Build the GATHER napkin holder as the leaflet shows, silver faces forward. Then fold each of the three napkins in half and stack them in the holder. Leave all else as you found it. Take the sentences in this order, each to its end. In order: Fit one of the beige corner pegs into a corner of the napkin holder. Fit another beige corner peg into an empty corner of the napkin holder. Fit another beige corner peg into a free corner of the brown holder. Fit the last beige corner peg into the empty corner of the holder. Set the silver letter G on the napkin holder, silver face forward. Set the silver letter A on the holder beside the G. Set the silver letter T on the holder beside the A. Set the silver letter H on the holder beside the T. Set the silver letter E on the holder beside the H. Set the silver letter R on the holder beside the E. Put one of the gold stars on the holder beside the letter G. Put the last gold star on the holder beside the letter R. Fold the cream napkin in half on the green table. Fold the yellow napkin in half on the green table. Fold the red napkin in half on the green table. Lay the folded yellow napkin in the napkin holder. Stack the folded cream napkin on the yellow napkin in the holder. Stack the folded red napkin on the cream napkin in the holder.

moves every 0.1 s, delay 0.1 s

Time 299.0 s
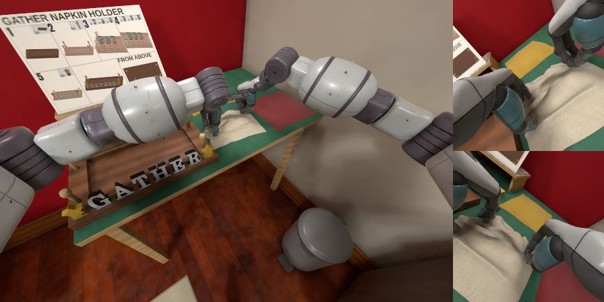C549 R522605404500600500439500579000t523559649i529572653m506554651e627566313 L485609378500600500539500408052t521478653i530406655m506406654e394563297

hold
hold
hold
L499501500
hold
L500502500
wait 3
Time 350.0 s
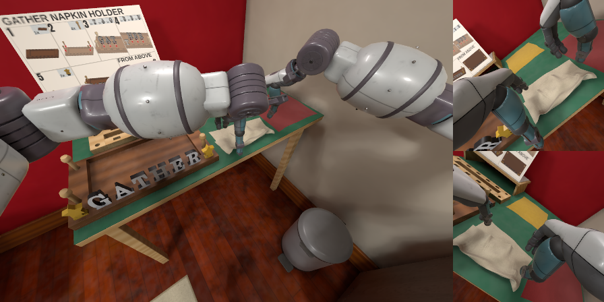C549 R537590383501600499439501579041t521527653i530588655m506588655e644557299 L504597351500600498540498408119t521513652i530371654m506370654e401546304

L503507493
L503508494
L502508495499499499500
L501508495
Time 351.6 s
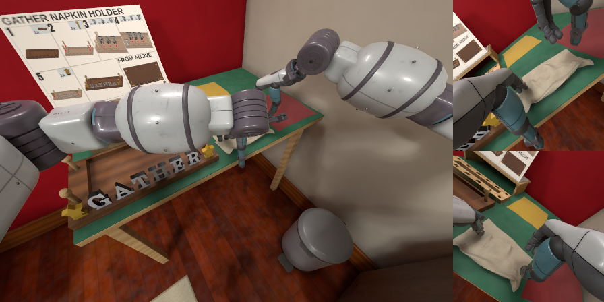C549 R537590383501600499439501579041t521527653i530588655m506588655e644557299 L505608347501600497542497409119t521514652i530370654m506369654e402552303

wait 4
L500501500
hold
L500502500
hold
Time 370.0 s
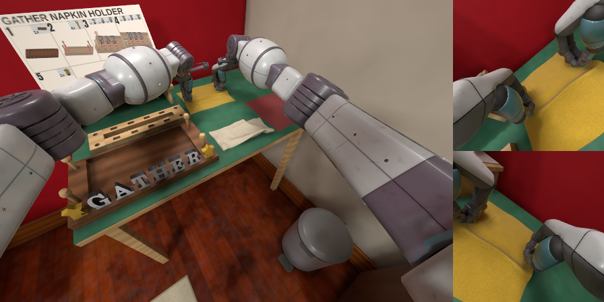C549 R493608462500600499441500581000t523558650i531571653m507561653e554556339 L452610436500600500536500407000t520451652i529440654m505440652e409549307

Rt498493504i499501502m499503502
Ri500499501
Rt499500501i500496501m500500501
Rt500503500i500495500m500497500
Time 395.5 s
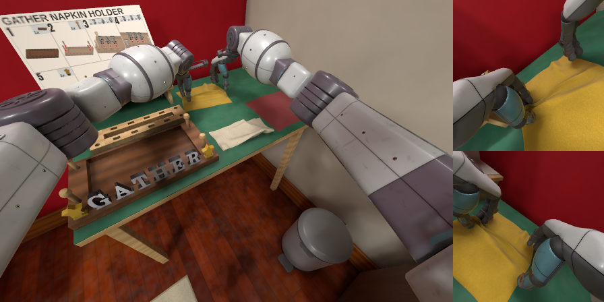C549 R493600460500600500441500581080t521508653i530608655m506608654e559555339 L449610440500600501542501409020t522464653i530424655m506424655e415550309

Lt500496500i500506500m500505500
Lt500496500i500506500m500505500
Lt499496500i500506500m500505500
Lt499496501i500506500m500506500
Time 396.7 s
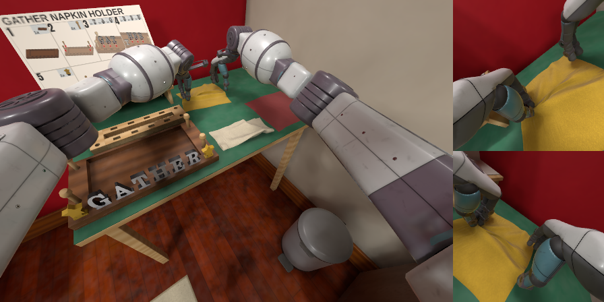C549 R493600460500600500441500581080t521508653i530608655m506608654e559555339 L449610440500600501542501409000t521454654i530436655m505438655e415550309

hold
L500501500
L500501500499499500500m500505498
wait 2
L500500500
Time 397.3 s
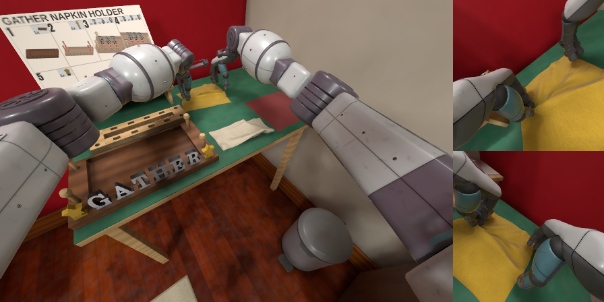C548 R493600460500600500441500581080t521508653i530608655m506608654e559555339 L449610440500600500543500410000t520454654i529436655m506439655e415550309

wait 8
L500498500
L500495500
L500491500
L500489500
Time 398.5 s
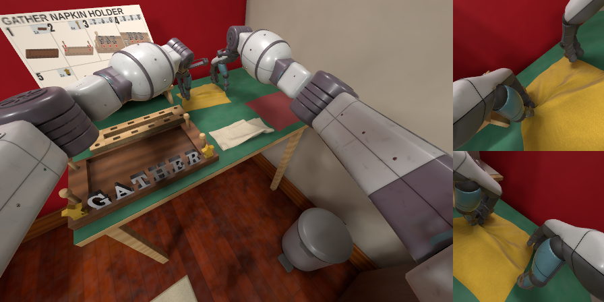C549 R493600460500600500441500581080t521508653i530608655m506608654e559555339 L449608440500600500542500409000t520454654i529437655m506439655e415549309

L500489500
L500490500
L500491500
L500492500
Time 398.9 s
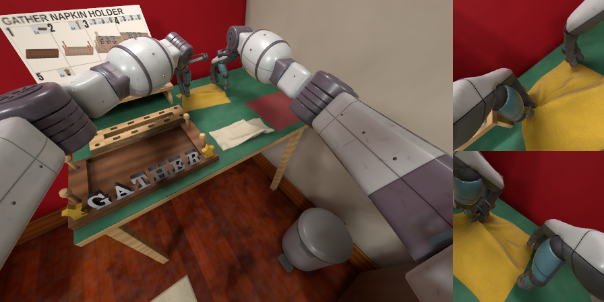C549 R493600460500600500441500581080t521508653i530608655m506608654e559555339 L449604440500600500542500409000t520454654i529437655m506439655e415547309

hold
L500498500
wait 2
R499500499t500505500i500497500m500497500
R498501498t500508500i500494500m500493500
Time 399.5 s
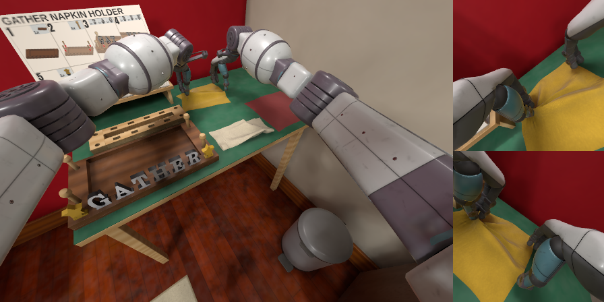C549 R493600460500600500441500581080t521508653i530608655m506608654e559555339 L449602440500600500543500409000t520454654i529437655m506439655e415546309

R498501496t500511500i500491500m500490500
R498502495500499501500t500511500i500490500m500489500
R497502495t500502500i500499500m500499500
R497503495500499500500t501510499i500493499m500497499
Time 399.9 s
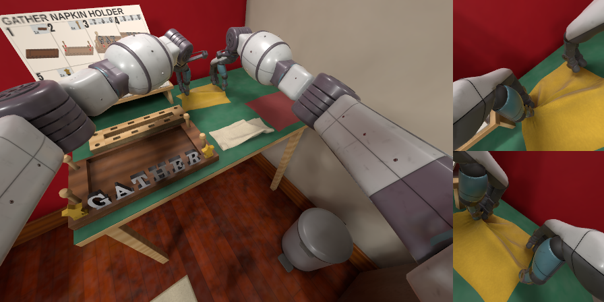C549 R492600458500600501441499581059t521519653i530598655m506598654e561556339 L449602440500600500543500409000t520454654i529437655m506439655e415546309

R496503495t500499500i500497500m500497500
R497505495500499500500t500499500i500499500m500499500
R497506496t500509499i500493499m500496500
R498508498500498500500t500501500i500499500m500499500
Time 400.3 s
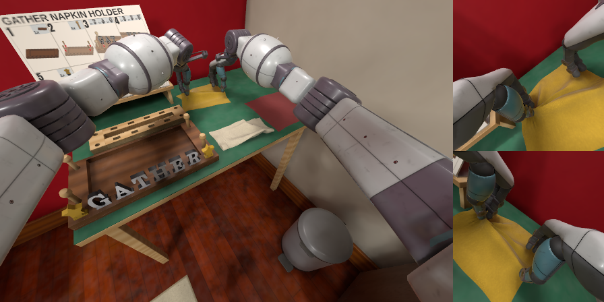C549 R490602456500600501440499580053t521522653i530594655m506595654e562558338 L449602440500600500543500409000t520454654i529437655m506439655e415546309

R499509499t500504500i500497500m500498500
R500508500t500496501i500503501
R500507500500499500500i500502500
R500506500t500497500
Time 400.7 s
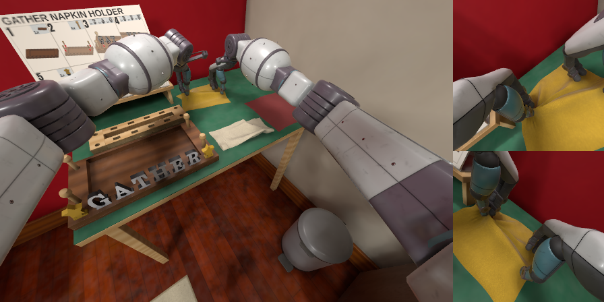C549 R490605456500600501438499579046t521526653i530592655m506593654e562560338 L449602440500600500543500409000t520454654i529437655m506439655e415546309

R500505500
R500503500
hold
hold
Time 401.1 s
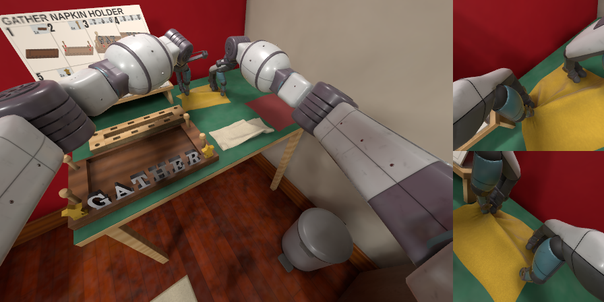C549 R490607456500600501438499578050t521523653i530593654m506593654e562561338 L449602440500600500543500409000t520454654i529437655m506439655e415546309

hold
hold
R500501500
hold
R500502500
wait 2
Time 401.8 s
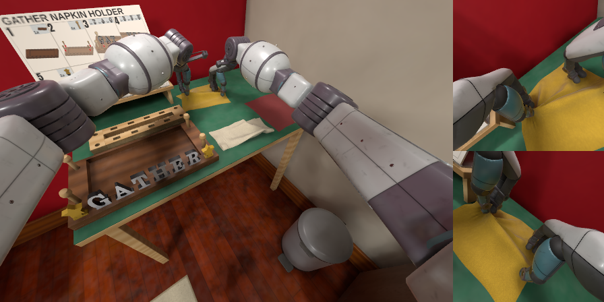C549 R490607456500600501438499578050t521523653i530593654m506593654e562561338 L449602440500600500543500409000t520454654i529437655m506439655e415546309

R500501500
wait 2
Rt500502500i500499500m500499500
R500501500499500500500t500505500i500495500m500496500
Rm500496500
Rt500505500i500495500m500496500
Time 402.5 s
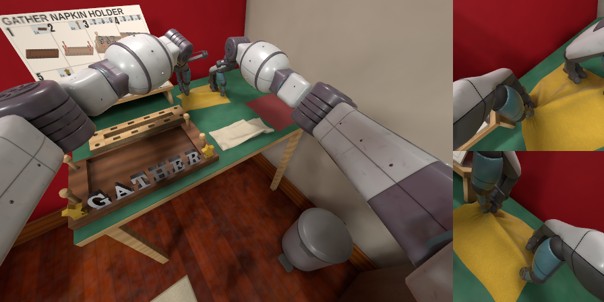C548 R490608456500600500438500578045t521525653i530591655m506590654e561561338 L449602440500600500543500409000t520454654i529437655m506439655e415546309

Rt500504500i500495500m500496500
Ri500495500m500496500
Rt500503500i500495500m500496500
Rt500504500i500494500m500496500
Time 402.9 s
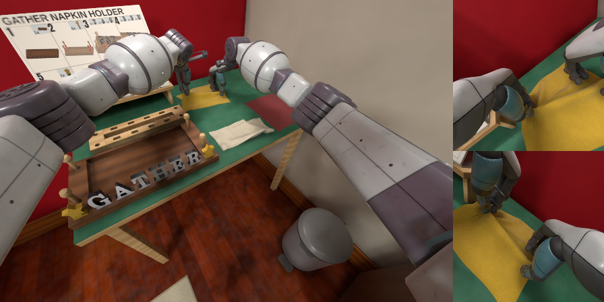C548 R490608456500600500438500578037t521529653i530588655m506586654e561561338 L449602440500600500543500409000t520454654i529437655m506439655e415546309

R500502500i500494499m500496500
Rt500504500i500493499m500496500
Rt500504500i500493499m500496500
Rt500504500m500496500
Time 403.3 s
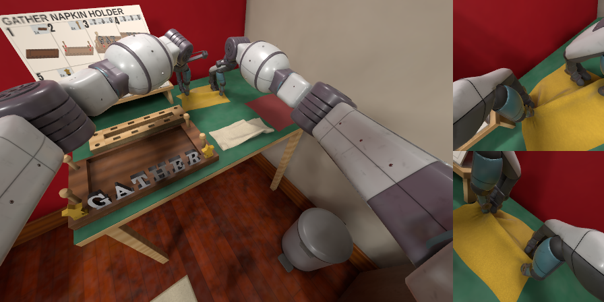C548 R490608456500600500438500578027t522534653i530581654m506580654e561561338 L449602440500600500543500409000t520454654i529437655m506439655e415546310

R500501501t500504500i500496500m500496500
Rt500505500m500496501
Rt500506499i500497500m500496500
Rt500507500i500496501m500495500
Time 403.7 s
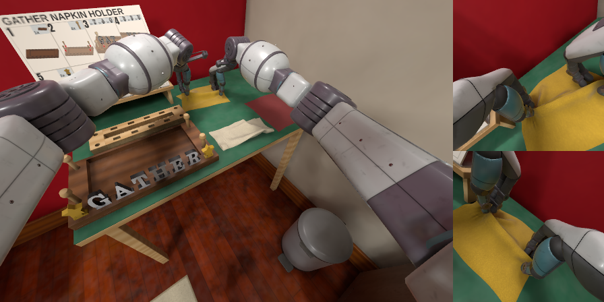C548 R490608456500600500438500578019t522536654i530576654m506575655e561561338 L449602440500600500543500409000t520454654i529437655m506439655e415546310

R500501501500500500500t500506500m500494500
Rt500506500i500495500m500495500
Rt499508499i500493499m500494499
Rt499508499i500493499m500494499
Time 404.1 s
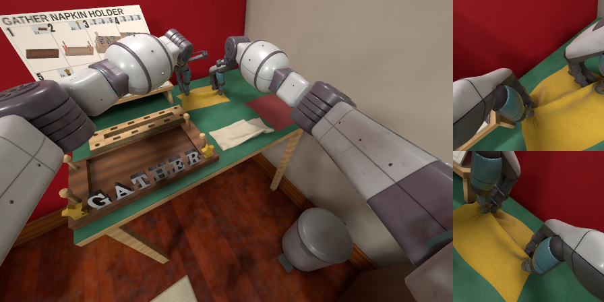C548 R490608456500600499438501578008t522541654i530571655m506569655e561561338 L449602440500600500543500409000t520454654i529437655m506439655e415546310

Rt500507499i500495500m500495500
Rt500506499i500495500m500496500
Rt500507499i500495499m500496500
Rt500504499m500499499
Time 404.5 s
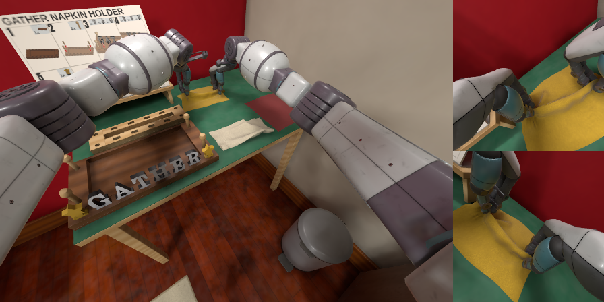C548 R490608456500600499438500578000t521545654i530566655m506564655e561561338 L449602440500600500543500409000t520454654i529437655m506439655e415546310

Rt501508498i500495499m500497499
R500501500t501513496i499492497m501495497
R500498500t501516495i499490496m501494497 L500498500
R500495501 L500495500
R501490501 L501492501500501500500
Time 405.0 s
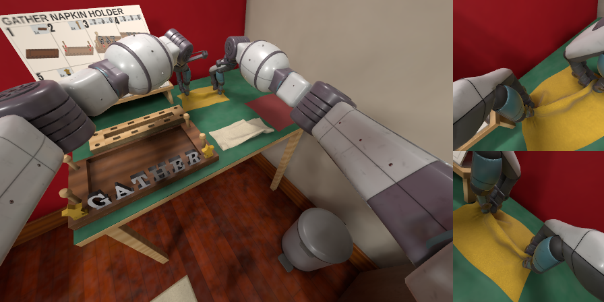C549 R490607456500600499438500578000t521546654i530565655m506564655e561561338 L449602440500600500543500409000t520454654i529437655m506439655e415546309

R501488501 L501490500
R502486501 L502489499
R501485501 L502488499
R501482501 L503488498500501500500
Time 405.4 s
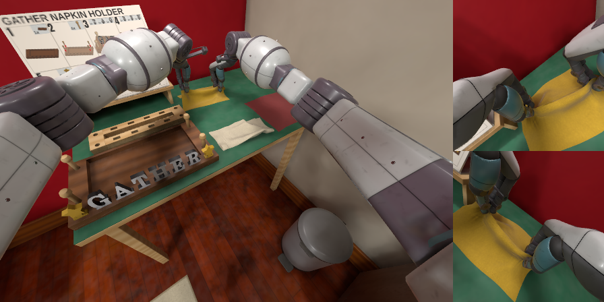C549 R490603456500600500438500578000t521546654i530565655m506564655e561558338 L450598440500600500542500409000t520454654i529437655m506439655e414545310

R501481502500501500500 L503486497
R502480503 L503485496e495490499
R501480503 L503484496500501499500
R501480503 L503484496
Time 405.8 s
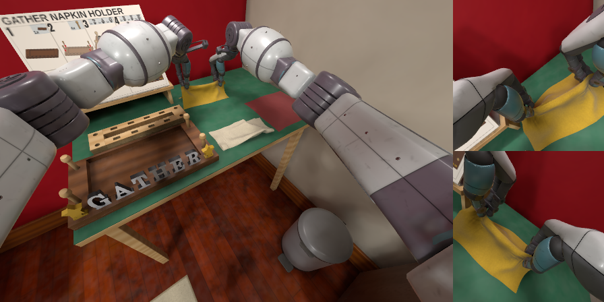C549 R491595457500600500438500579000t521546654i530565655m506564655e561555339 L451592439500600500541500409000t520454654i529437655m506439655e413542309

R501479503500501499500 L503485496
R501480503 L504485496499501500500
R501481503 L504486496
R501482503 L504486496
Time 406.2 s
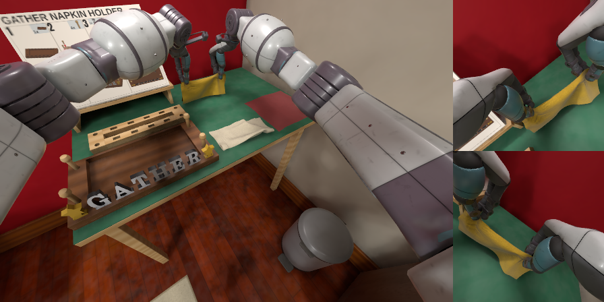C549 R492587458500600500439501579000t521546654i530565655m506564655e559550340 L452586438500600500540500408000t520454654i529437655m506440655e412538309

R501484503 L503488496
R500486503 L502489497500501500500
R500487503 L501491497
R501489502 L501492498
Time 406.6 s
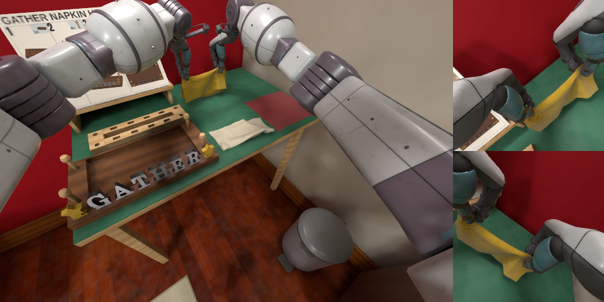C549 R492580459500600499439501579000t521546654i530565655m506564655e557545340 L454580436500600500539500408000t520454654i529437655m506439655e411536309

R501492501500501500500 L501494498
R501495501
L500499500
hold
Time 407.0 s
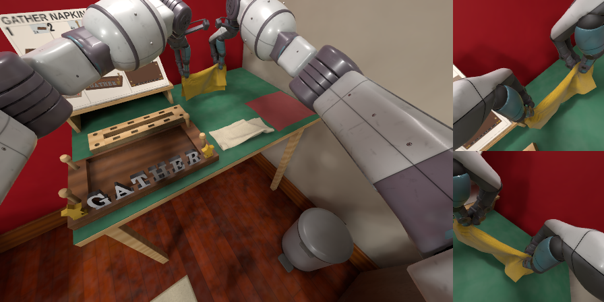C548 R492576460500600499440501580000t521546654i530565655m506564655e556543341 L454578435500600500539500408000t520454654i529436655m506439655e410535309

hold
hold
hold
hold
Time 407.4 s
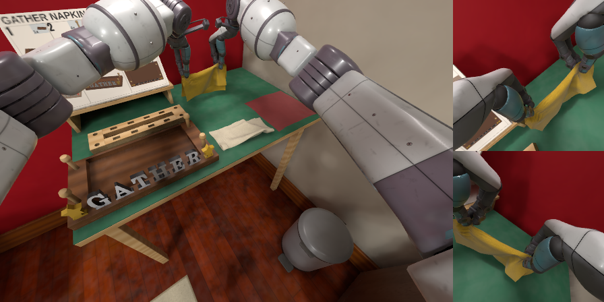C549 R492576460500600499440501580000t521546654i530565655m506564655e556543340 L454578435500600499539499408000t520454654i529436655m506439655e410535308

R502501498 L501501498
R503503496e512503499 L503502496
R504504494 L504503494
R505503493 L505504493
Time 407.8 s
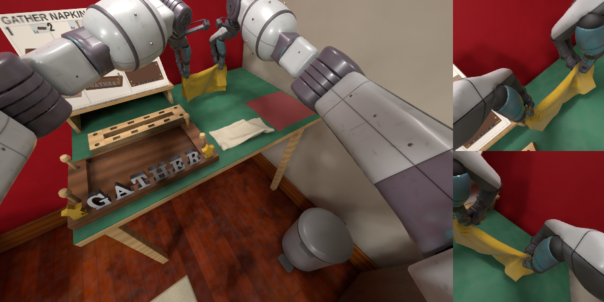C549 R492576459500600500440501580000t521546654i530565655m506564655e558544340 L454578435500600500539499408000t520454654i529436655m506439655e410535308

R505504492 L505505492e493500496
R506505492 L505505491
R506505491 L506505490
R507505490 L507506489
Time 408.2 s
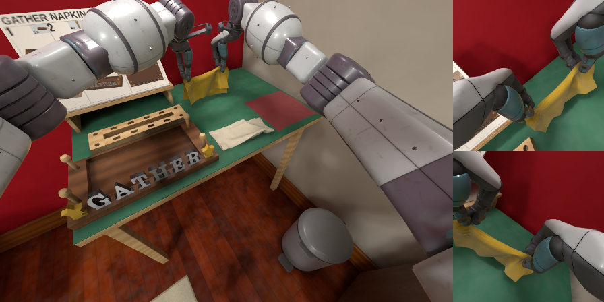C549 R494578456501600500440500580000t521546654i530565655m506564655e564547340 L457580432500600500539500408000t520454654i529437655m506439655e407536307

R507506488 L507506489
R508507488 L508506489
R508507488 L508507488
R509508487 L508508487
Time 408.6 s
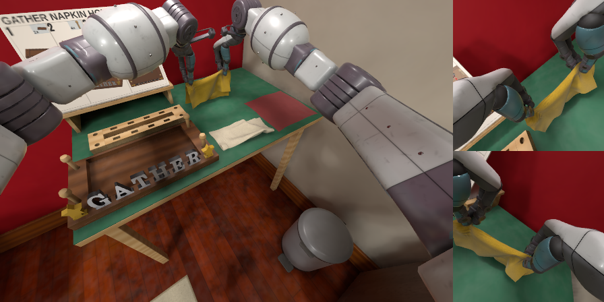C549 R497581451501600500440500580000t521546654i530565655m506564655e572551338 L459582427500600500539500408000t520454654i529437655m506439655e405538306

R509508487 L508509487
R509509486 L508510486
R508510486 L509511486e494503497
R509510486 L509511486
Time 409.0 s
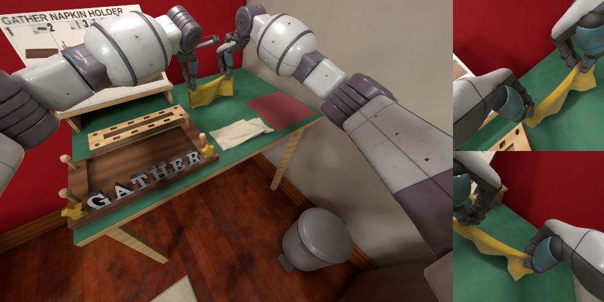C549 R501584446501600500440500580000t521546654i530565655m506564655e581556336 L463586421500600500539500408000t520454654i529436655m506439655e402541305

R510511486 L510510486
R510511486 L509511486
R509511486 L509511486
R509512486e519506492 L509511486
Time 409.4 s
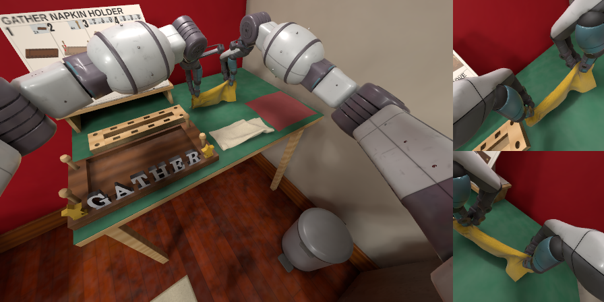C549 R504588441500600500440500580000t521546654i530565655m506564655e589560333 L466590416500600500539500408000t520454654i529436655m506439655e400543304

R509511486 L509512486
R509512486 L508512486
R509512487 L508512487
R508512488 L508511488
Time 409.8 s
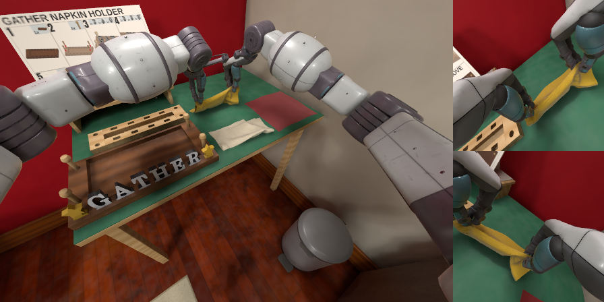C548 R508593435501600500440500580000t521546654i530565655m506564655e596564330 L470595411500600500539500408000t520454654i529436655m506439655e398546303

R508511488 L508512488e498503499
R508511489 L508512488
R507511489 L507510489
R507510490 L507510490
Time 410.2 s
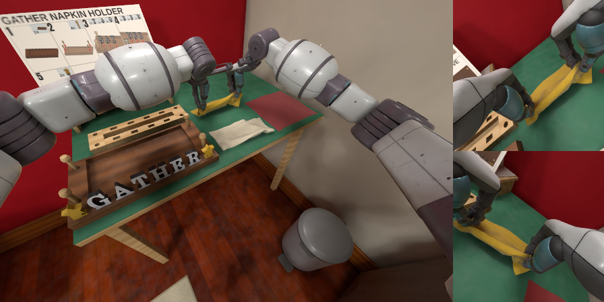C549 R512598429500600500440500580000t521546654i530565655m506564655e602567327 L474600405500600500539500408000t520454654i529436655m506439655e397548302

R506509490 L506510490
R506509491 L506509491
R506509492 L505508492
R505507493 L505508493
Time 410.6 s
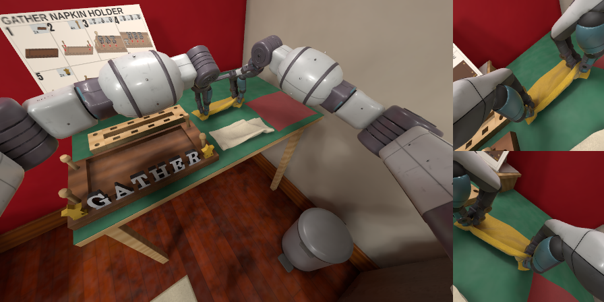C549 R515602425501600500440501580000t521546654i530565655m506564655e607569324 L477604401500600500539500408000t520454654i529436655m506439655e397550301

R504507493 L504508493
R504507494 L504507494
R504506495 L503506495
R503504496 L503504496
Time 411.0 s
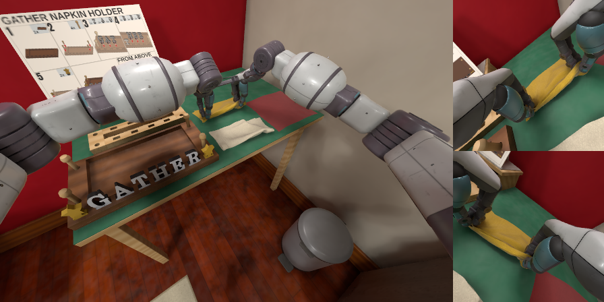C549 R516604422501600500440500580000t521546654i530565655m506564655e610571322 L478606398500600500539500408000t520454654i529436655m506439655e397553301

R501503497
L500501499
hold
hold
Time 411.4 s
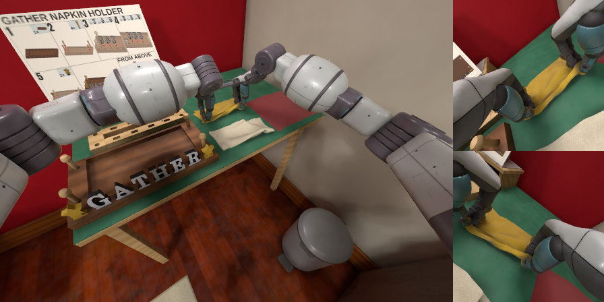C549 R517606421500600500440501580000t521546654i530565655m506564655e611572321 L479608397500600500539500408000t520454654i529437655m506440655e397553301

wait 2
R501498499 L501498499
R502496498 L502496498
R503493496e506494499 L503493496
R503493494 L504493494e500494501
R505494493 L505494492e499494500
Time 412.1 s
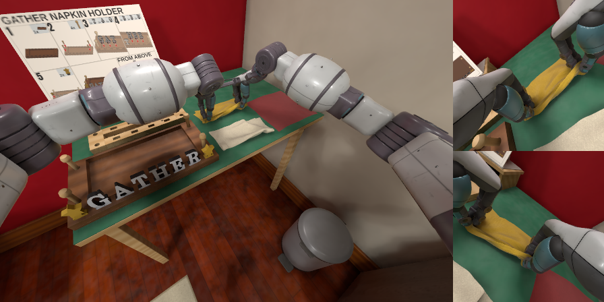C549 R518605420500600500440501580000t521546654i530565655m506564655e612571320 L480606396501600500539500408000t520454654i529437655m506440655e397553301

R507496491 L506497490
R507499490 L507500489
R507502489 L507502489
R506504491 L506504491
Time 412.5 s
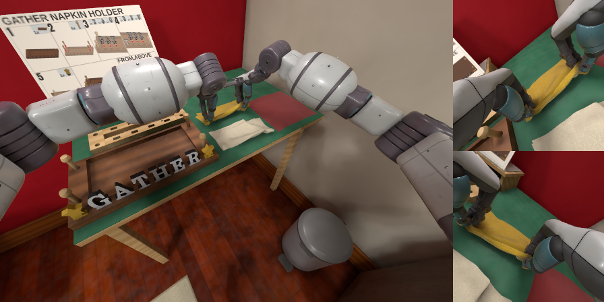C548 R520603417501600500440500580000t521546654i530565655m506564655e616570319 L482605393500600500539500408000t520454654i529437655m506440655e396552301

R505506493 L505506493
R503506495 L504506495
R503505496 L502505497
L501503498
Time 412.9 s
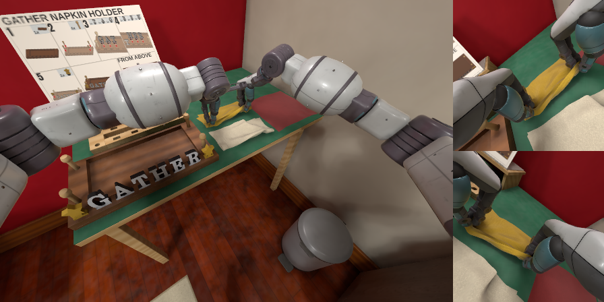C549 R522605413500600500440500580000t521546654i530565655m506564655e619571316 L484607389500600500539500408000t520454654i529437655m506440655e397554300

hold
hold
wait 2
Rt501508497i500498499m500501499 Lt502492497i500503499m500497499
Rt500494499i500511500m500513500 Lt501506499i501487502m500489499
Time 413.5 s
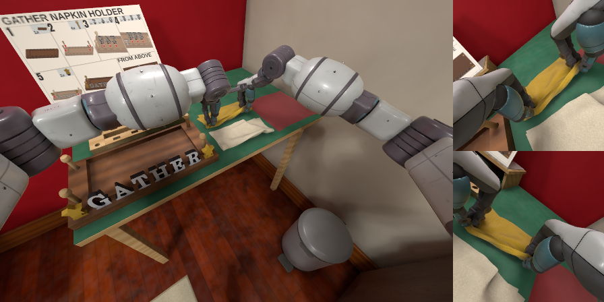C549 R522606413500600500440501580000t521546654i530565655m506564655e620571316 L485608388500600500539500408000t520454654i529437655m506440655e397554300

Rt500484499i500519500m500515499 Lt501516500i500479500m500473503
Rt500482500m500518500 Lt501518500i500481500m500479501
Rt500489500i500512499m500512500 Lt500511500i500486499m500488499
Li500495499
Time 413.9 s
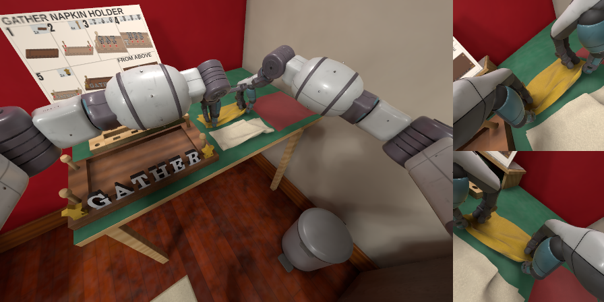C549 R522606413500600500440501580021t521537653i530578655m506577654e620571316 L485608388500600500539500408022t521463653i530422656m505420656e397554300

Ri500503500
hold
hold
hold
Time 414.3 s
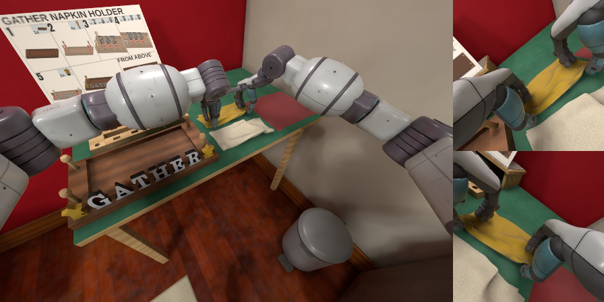C549 R522606413500600500440501580037t521530653i530587655m506586654e620571316 L485608388500600500539500408036t521470653i530414655m505414654e397554300

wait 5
L500499500
R500497500 L500496500
R500493500 L500492500
R500488500 L500488500e499491501
R500485500 L500485500
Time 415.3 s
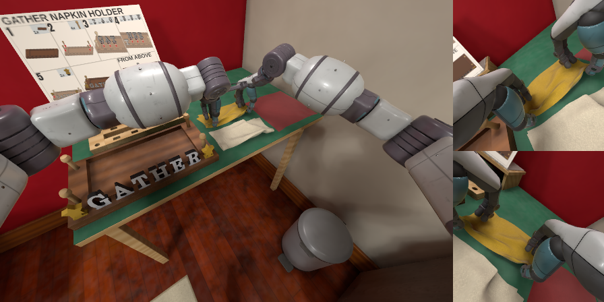C549 R522605413501600500440501580037t521530653i530587655m506586654e620570316 L485606388501600500539500408036t521470653i530414655m505414654e397553300

R500482500 L500482500
R500481500 L500482499
R500480500 L500481499
R500480500 L500480500
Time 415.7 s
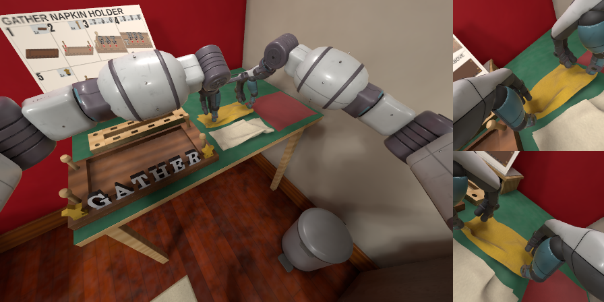C549 R523597413500600500440501580037t521530653i530587655m506586654e620568317 L485599388500600500539500408036t521470653i530414655m505414654e396550301

R500482500 L500481500e500488502
R500484500 L500484500e499488501
R500487500 L500487500
R500489501 L500489500
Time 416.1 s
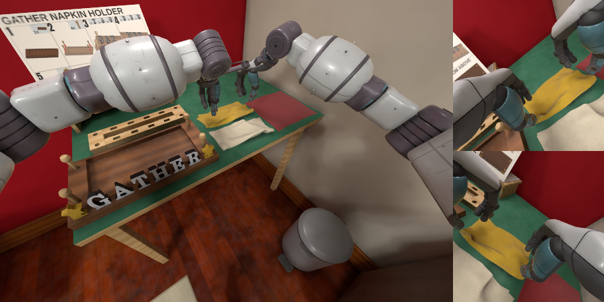C549 R523589413500600500440500580037t521530653i530587655m506586654e619565318 L485591388500600500539500408036t521470653i530414655m505414654e396545301

R500495500 L500495500
hold
hold
hold
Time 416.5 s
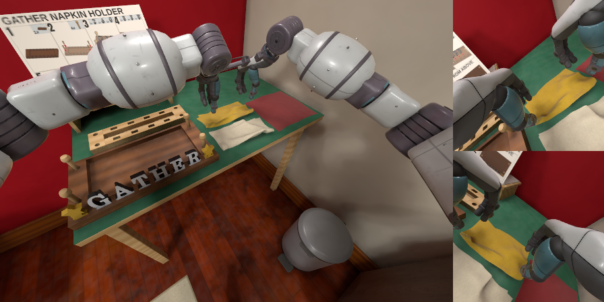C549 R523587413500600500440501580037t521530653i530587655m506586654e619564319 L484589388500600500539500408036t521470653i530414655m505414654e396544302

R503500500t500496500i500503500m500504500 L502500500
R507501501t500493500i500507500m500507500 L505500500500501500500
R511501501t500490500i500510500m500510500 L507500501
R513501501t500489500i500511500m500510500 L508500502500502500500
R514501501t500489500i500510500m500511500e511496494 L509500502500502500500
